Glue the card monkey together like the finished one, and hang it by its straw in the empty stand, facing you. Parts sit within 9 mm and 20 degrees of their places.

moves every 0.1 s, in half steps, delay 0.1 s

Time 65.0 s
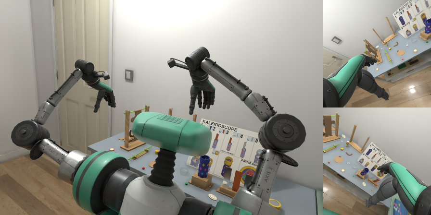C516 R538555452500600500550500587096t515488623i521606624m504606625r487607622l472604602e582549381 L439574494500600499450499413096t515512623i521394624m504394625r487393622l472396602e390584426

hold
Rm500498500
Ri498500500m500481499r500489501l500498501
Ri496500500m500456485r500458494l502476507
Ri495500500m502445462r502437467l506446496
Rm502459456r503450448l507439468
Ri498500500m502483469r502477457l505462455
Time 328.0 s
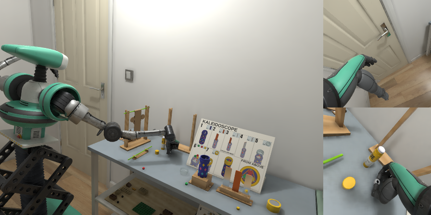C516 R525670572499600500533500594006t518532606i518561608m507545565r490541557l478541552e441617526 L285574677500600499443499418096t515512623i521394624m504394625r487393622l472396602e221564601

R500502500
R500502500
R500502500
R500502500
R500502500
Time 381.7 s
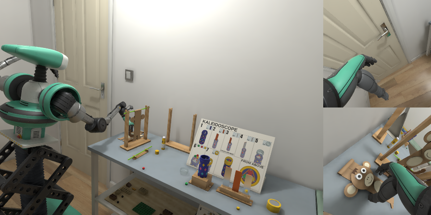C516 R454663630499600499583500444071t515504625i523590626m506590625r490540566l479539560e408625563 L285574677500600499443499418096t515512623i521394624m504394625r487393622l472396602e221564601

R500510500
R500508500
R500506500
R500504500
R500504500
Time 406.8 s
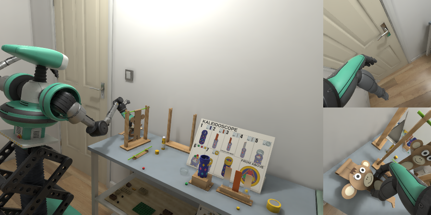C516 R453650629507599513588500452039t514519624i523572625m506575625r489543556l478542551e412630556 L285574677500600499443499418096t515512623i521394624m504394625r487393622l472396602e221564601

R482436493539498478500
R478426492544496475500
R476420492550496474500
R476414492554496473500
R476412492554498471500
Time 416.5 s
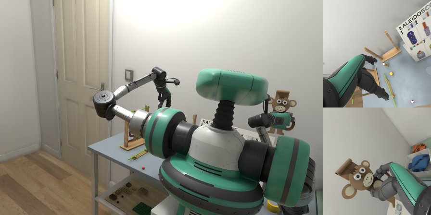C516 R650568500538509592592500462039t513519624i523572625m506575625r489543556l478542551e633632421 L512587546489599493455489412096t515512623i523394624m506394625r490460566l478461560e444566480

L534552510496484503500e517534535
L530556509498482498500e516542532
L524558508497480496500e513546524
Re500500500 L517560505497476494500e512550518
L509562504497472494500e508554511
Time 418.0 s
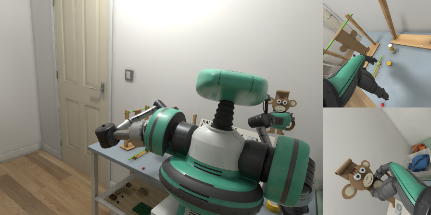C516 R650568500538509592592500462039t513519624i523572625m506575625r489543556l478542551e633632421 L500632548510599488542484410096t515512623i523394624m506394625r490460566l478461560e445603473

L415530480504458509500e482510450
L419522479506460509500e485504454
L423518478506464509500e486500456
L428512477506468509500e488500459
L437508479504472509500e490496467
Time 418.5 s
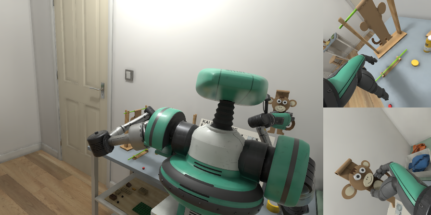C516 R650567500538509592592500462039t513519624i523572625m506575625r489543556l478542551e633631421 L480638543507600495570492429096t515512623i523394624m506394625r490460566l478461560e441605462

L448502483504478509500e491494473
L459500485503484507500e492492479
L471500487503488506500e495496485
L482500493501492504500e497496493
Le500498500
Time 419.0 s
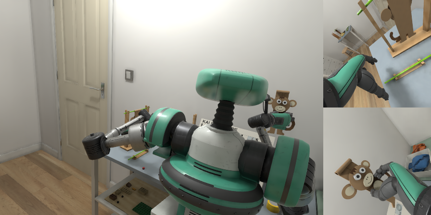C516 R650568500538509592592500462039t513519624i523572625m506575625r489543556l478542551e633632421 L466639539501600500583499444096t515512623i523394624m506394625r490460566l478461560e439604455

hold
hold
L502518500t500498501i500505501m500502500
L502540500502502502500t500493501i500511501m500508500
L500558498t500489501i501514501m500512500
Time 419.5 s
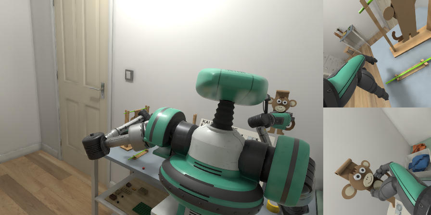C516 R650568500538509592592500462039t513519624i523572625m506575625r489543556l478542551e633631421 L466641539500600500583500445096t515512623i523396625m506394625r490460566l478461560e439604455

L500564498t500487501i501512500m500512500
L500556500t500488500i500511500m500512500e500498500
L500540500t500488500i500511500m500512500
L500520500t500488500i500512500m500512500
Lt500488500i500512500m500512500
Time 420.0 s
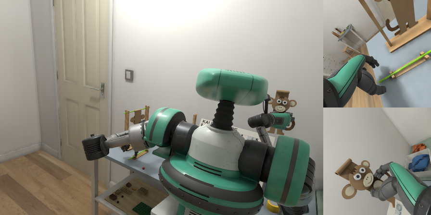C516 R650568500538509592592500462039t513519624i523572625m506575625r489543556l478542551e633631421 L466656539500600500583501444060t515492624i524418626m506415625r490460566l478461560e439605453

Lt500489500i500512500m500512500
Lt500491500i500512500m500512500
Lt500491500i500506500m500511500
Lt500491500i500504500m500505500
Lt500496500m500504500
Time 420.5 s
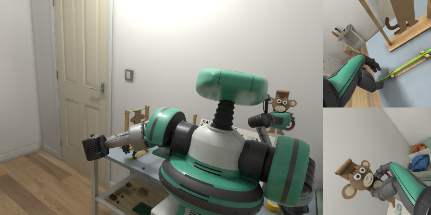C516 R650568500538509592592500462039t513519624i523572625m506575625r489543556l478542551e633631421 L466656539500600501583501444028t515476625i524434626m506433625r490460566l478461560e439605453

Lt500496500
L500500500t500495499i499503499m500504499r500500499l501500499
L502504500t500498499i500501499m500501499
L506506497t500499500m501500500r501500500l501500500
L507508497i500499500r500500501
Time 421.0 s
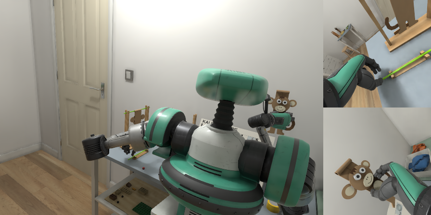C516 R650568500538509592592500462039t513519624i523572625m506575625r489543556l478542551e633631421 L466656539500600501583501444018t515470624i523437625m506437625r490460566l479461559e439605453

L507508497
L507508497
L507508497
L504508497
L502510500
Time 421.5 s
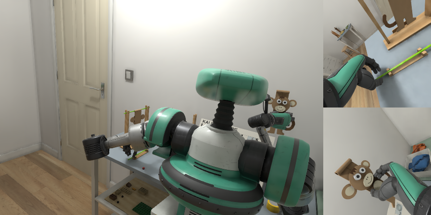C516 R650568500538509592592500462039t513519624i523572625m506575625r489543556l478542551e633631421 L468658538500600501583501444019t515470624i523436625m507436625r490460566l479461560e439605454

L500512500
L500510500
L500510500
L500510500
L500510500
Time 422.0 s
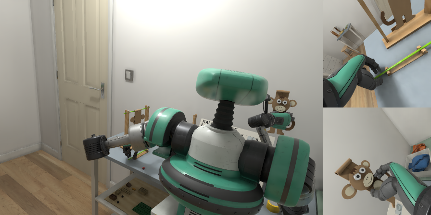C516 R650568500538509592592500462039t513519624i523572625m506575625r489543556l478542551e633631421 L468662538500600500583501444019t515470624i523436625m507436625r490460566l479461560e439606454

L500510500
L500510500
L500508498
L500506498
L500506498
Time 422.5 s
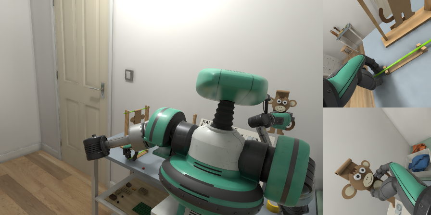C516 R650568500538509592592500462039t513519624i523572625m506575625r489543556l478542551e633631421 L468664538500600501583501444019t515470624i523436625m507436625r490460566l479461560e440606454

L500504500
L500504500e499494504
hold
L500504500
L500500500
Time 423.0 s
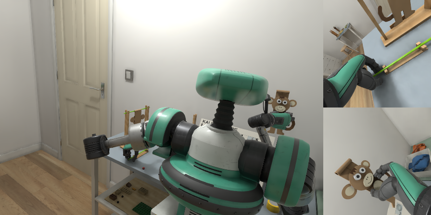C516 R650568500538509592592500462039t513519624i523572625m506575625r489543556l478542551e633631421 L468665538500600501583501444019t515470624i523436625m507436625r490460566l479461560e439605455

Lt500501500
hold
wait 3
L500490500
L500482500
L500484498
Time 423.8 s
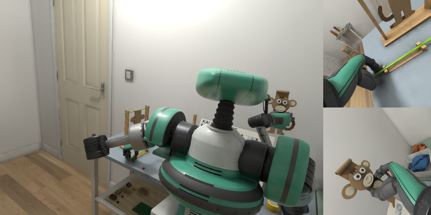C516 R650568500538509592592500462039t513519624i523572625m506575625r489543556l478542551e633631421 L468665538500600501583501444020t515471624i523436625m507436625r490460566l479461560e439605454

L500494498
hold
hold
Lt500495500i500503500m500505500
hold
Lt500495500i500503500m499505500
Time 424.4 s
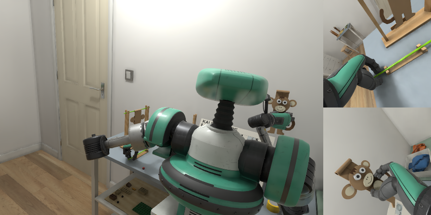C516 R650568500538509592592500462039t513519624i523572625m506575625r489543556l478542551e633631421 L468663538500600501583501444016t515469624i523438625m507438625r490460566l479461560e439605454

Lt500496500i500503500m499505500
Lt500496500i500503500m500505500
Lt500496500i500504500m500505500
Lt500495500i500504500m500505500
Lt500501500i500504501m500501500
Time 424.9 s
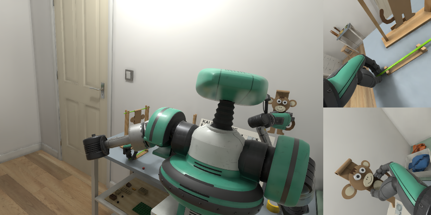C516 R650568500538509592592500462039t513519624i523572625m506575625r489543556l478542551e633631421 L468663538500600501583501444004t515463625i523443625m506445626r490460566l479461560e439605454

Li500504500m500500499
Lt500495498i500500499m500503498r500500499
Lt501489497i500501499m500505498r500500498l500500498
Lt501485496i499502499m500507498r500500497l500500497
Li499505498m499507497r500500497
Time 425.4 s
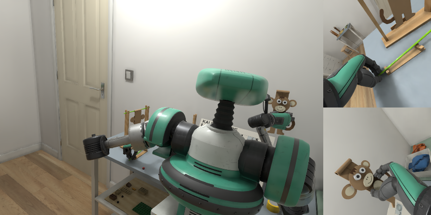C516 R650568500538509592592500462039t513519624i523572625m506575625r489543556l478542551e633631421 L468663538500600501583501444002t516462624i524444625m507446626r490460565l479461559e439605454

Lt500489496r500500497l501500497
Lr500500497
Lr500500497l501499498
Lr500500497l500500498
L500498500
L500496500r500499497l500500498
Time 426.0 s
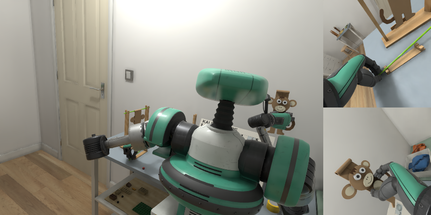C516 R650568500538509592592500462039t513519624i523572625m506575625r489543556l478542551e633631421 L468663538500600501583501444000t515461624i524445625m506447625r490460560l479460554e439605454

L500492500
L500490500
L500488500r499499499l500499499
L500488500
L500482500
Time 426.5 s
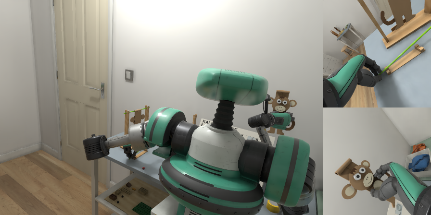C516 R650568500538509592592500462039t513519624i523572625m506575625r489543556l478542551e633631421 L468661538500600501583501444000t515461624i524445625m506447625r490459557l479460552e439605454

L500472500m500507497r500499499l500499499
L500460498
L502454498
L502462500
L500480500
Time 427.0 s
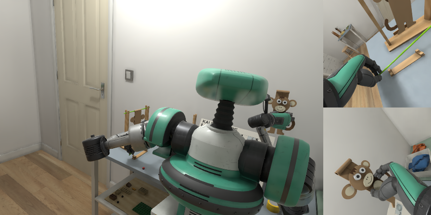C516 R650568500538509592592500462039t513519624i523572625m506575625r489543556l478542551e633631421 L468652538500600501583501444000t515461624i524445625m507447626r490458556l478458551e439606454

hold
hold
hold
hold
Le504510499
L498498500e519542492
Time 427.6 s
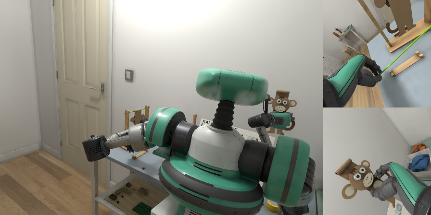C516 R650568500538509592592500462039t513519624i523572625m506575625r489543556l478542551e633631421 L468650538500600501583501444000t515461624i524445625m507447626r490458556l478458551e440606454

L498498500500498500500e534570487
L500500498e544578487
L500502498e551578488
Le557576491
L500500500t501490497m499507496r500499499e564572494
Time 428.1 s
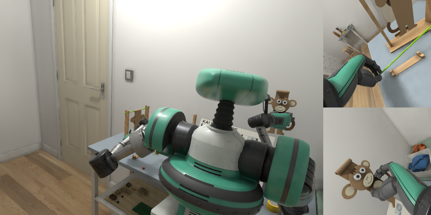C516 R650568500538509592592500462039t513519624i523572625m506575625r489543556l478542551e633631421 L468650538500600501583501445000t515461624i524445625m507447626r490458556l478458551e451626450

Le570568495
L500500498e575564498
L500500498500500500500e576554502
Le549534503
hold
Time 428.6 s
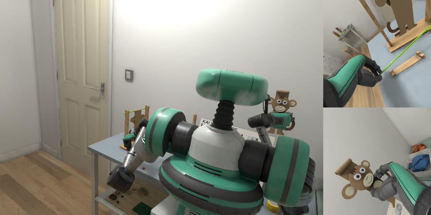C516 R650568500538509592592500462039t513519624i523572625m506575625r489543556l478542551e633631421 L468650538500600501583500444000t516461624i524445625m506448625r490457555l478458551e469640450

hold
hold
hold
R498500500 L513480504500508502500
R496500501 L526456509501516506500
R493500503 L540430517504526509500
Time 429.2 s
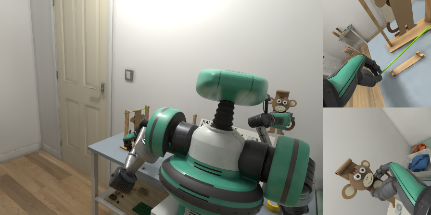C516 R650568500538509592592500462039t513519624i523572625m506575625r489543556l478542551e633632421 L470648539499600501581502441000t516461624i524445625m506448625r490457555l478458551e468640452

R491500504 L551412523504534509500
R489500506 L559400523504538509500
R487502507 L561396523506538511500
R485502507 L562394525508540511500e479450573
R483502507 L560394525510540508500e462428570
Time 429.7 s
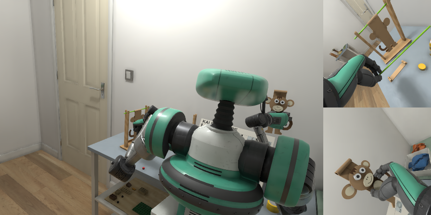C516 R647568501538509592592500462039t513519624i523572625m506575625r489543556l478542551e632631423 L484623545490599508558512420000t516461624i524445625m506448625r490457555l478458551e464631470

R483500507 L563394521510540508500e458416569
R485502505 L568398516510540508500e474420566
R487502505 L575402510511538506500e481414563
R491502506 L582406505511536504500e467386551
R493500503 L591412495511534504500e454346535
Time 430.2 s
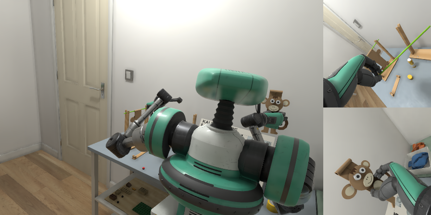C516 R643569503538509592592500462039t513519624i523572625m506575625r489543556l478542551e630631424 L501597549486597521525524406000t516461624i524445625m506448625r490457555l478458551e455606487

R494498501 L593416488511532502500t499489497e454316515
L581436485508526500500
L563454486504518497500e481320463
L557460487504516497500e502362467
L566458485504518497500
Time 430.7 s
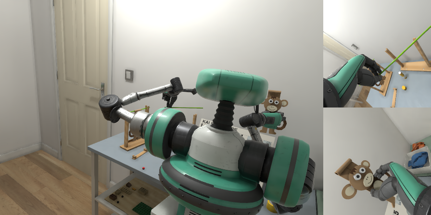C516 R642569504538509592592500462039t513519624i523572625m506575625r489543556l478542551e629631425 L521580547488595530503530405000t515461625i524445625m506448625r490457555l478458551e448559483

L584446482506522499500
L600434479508526499500
L607430476508528499500
L607432474508530499500
L605432476508530499500
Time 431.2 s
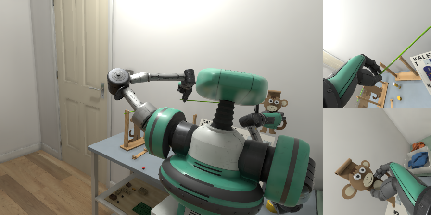C516 R642569504538509592592500462039t513519624i523572625m506575625r489543556l478542551e629631425 L541567542493593536486535407000t515461625i524445625m506448625r490457555l478458551e458537480

L603432476510528498500
L603430476509528496500
L601432475507528497500
L595436476507528497500e550480517
L584444480507524497500e544494526
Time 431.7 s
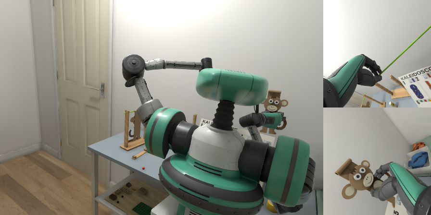C516 R642569504538509592592500462039t513519624i523572625m506575625r489543556l478542551e629631425 L568549537502590544464542417000t515461625i524445625m506448625r490457555l478458551e473523478

L561458488506518497500e534504528
L537474493504512497500e521506523
L516488497e507506513
hold
hold
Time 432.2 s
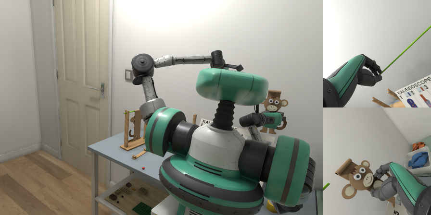C516 R642569504538509592592500462039t513519624i523572625m506575625r489543556l478542551e629631425 L582540534509588547453545424000t515461625i524445625m506448625r490457555l478458551e481522484

L500498500500500498500
hold
hold
hold
L507504497499504496500
L515510493497506494500
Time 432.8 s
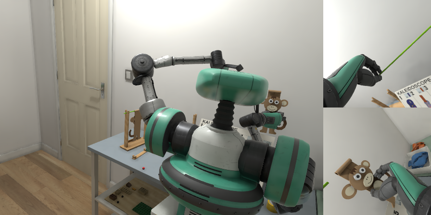C516 R642569504538509592592500462039t513519624i523572625m506575625r489543556l478542551e629631425 L582540533511588547454546424000t515461625i524445625m506448625r490457555l478458551e481523484

L517514493497506494500
L517514495497506494500
hold
L504502497
hold
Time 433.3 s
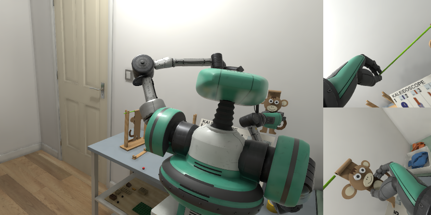C516 R642569504538509592592500462039t513519624i523572625m506575625r489543556l478542551e629631425 L586542532516588544452546425000t515461625i524445625m506448625r490457555l478458551e481523485

hold
hold
L502500500
L506500497
L509500496
L509498496
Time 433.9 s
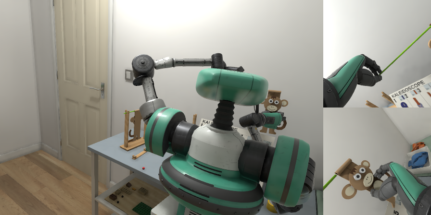C516 R642569504538509592592500462039t513519624i523572625m506575625r489543556l478542551e629631425 L587543532516588544452546425000t515461625i524445625m506448625r490457555l478458551e482523485

L509498496
L509498494e508504509
L509500494e509508515
L507500497e509506513
L506498499e505502507
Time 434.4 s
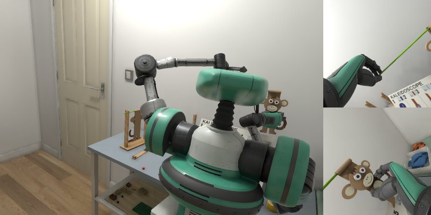C516 R642569504538509592592500462039t513519624i523572625m506575625r489543556l478542551e629631425 L589542531516588544452546425000t515461625i524445625m506448625r490457555l478458551e485523487

hold
hold
hold
hold
R491498504
R481498508
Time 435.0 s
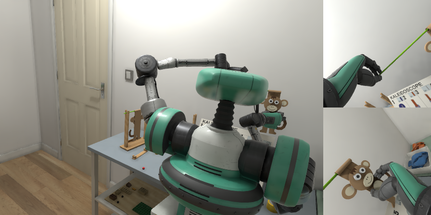C516 R641569504538509592592500462039t513519624i523572625m506575625r489543556l478542551e629631425 L590542531516588544452546425000t515461625i524445625m506448625r490457555l478458551e485524487

R475500509
R474500511
R468500514
R463502517e487492519
R459502518
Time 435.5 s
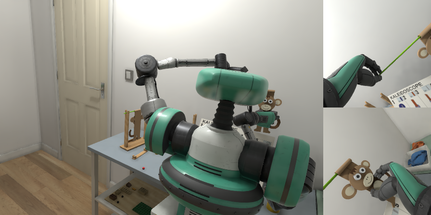C516 R634569507538509592592500462039t513519624i523572625m506575625r489543556l478542551e625630429 L590542531516588544452546425000t515461625i524445625m506448625r490457555l478458551e485524487

R457500518 Lt501489496
R457500518e490484522
R457500518e504474524
R459502518e511470524
R458500516e507470525
